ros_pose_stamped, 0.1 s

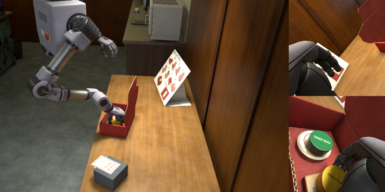R 181 -268 822, 0 0 -100, 100 -2 0, 51, tips 14 11 125, 23 77 125, 5 76 126, -12 43 56, -28 41 51. L 401 192 1050, 12 -32 -94, -32 88 -34, 52, tips 15 -13 124, 24 -81 125, 5 -80 126, -14 -81 121, -35 -81 109. Base. Camera -517 -1427 1763, 53 69 -49, 81 -59 5
right_pose: {position: {x: 0.1809, y: -0.2677, z: 0.8216}, orientation: {x: -0.713, y: -0.701, z: 0.001, w: 0.000}}
right_gripper: {position: 0.0507}
right_thumb: {thumb_x: 0.0143, thumb_y: 0.0107, thumb_z: 0.1246}
right_index: {index_x: 0.0232, index_y: 0.0768, index_z: 0.1252}
right_middle: {middle_x: 0.0050, middle_y: 0.0760, middle_z: 0.1257}
right_ring: {ring_x: -0.0118, ring_y: 0.0426, ring_z: 0.0555}
right_little: {little_x: -0.0278, little_y: 0.0406, little_z: 0.0507}
left_pose: {position: {x: 0.4006, y: 0.1921, z: 1.0499}, orientation: {x: -0.171, y: 0.970, z: -0.170, w: 0.029}}
left_gripper: {position: 0.0523}
left_thumb: {thumb_x: 0.0149, thumb_y: -0.0131, thumb_z: 0.1244}
left_index: {index_x: 0.0235, index_y: -0.0807, index_z: 0.1255}
left_middle: {middle_x: 0.0050, middle_y: -0.0802, middle_z: 0.1256}
left_ring: {ring_x: -0.0138, ring_y: -0.0806, ring_z: 0.1213}
left_little: {little_x: -0.0351, little_y: -0.0806, little_z: 0.1092}
base: {forward: 0.0000, left: 0.0000, turn_left: 0.000}

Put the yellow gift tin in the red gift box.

right_pose: {position: {x: 0.1808, y: -0.2677, z: 0.8221}, orientation: {x: -0.713, y: -0.701, z: 0.001, w: 0.001}}
right_gripper: {position: 0.0508}
right_thumb: {thumb_x: 0.0144, thumb_y: 0.0105, thumb_z: 0.1246}
right_index: {index_x: 0.0232, index_y: 0.0778, index_z: 0.1254}
right_middle: {middle_x: 0.0050, middle_y: 0.0759, middle_z: 0.1254}
right_ring: {ring_x: -0.0116, ring_y: 0.0426, ring_z: 0.0554}
right_little: {little_x: -0.0277, little_y: 0.0407, little_z: 0.0507}
left_thumb: {thumb_x: 0.0150, thumb_y: -0.0131, thumb_z: 0.1244}
left_index: {index_x: 0.0236, index_y: -0.0807, index_z: 0.1255}
left_ring: {ring_x: -0.0140, ring_y: -0.0804, ring_z: 0.1213}
left_little: {little_x: -0.0355, little_y: -0.0804, little_z: 0.1093}
base: {forward: 0.0000, left: -0.0001, turn_left: 0.000}
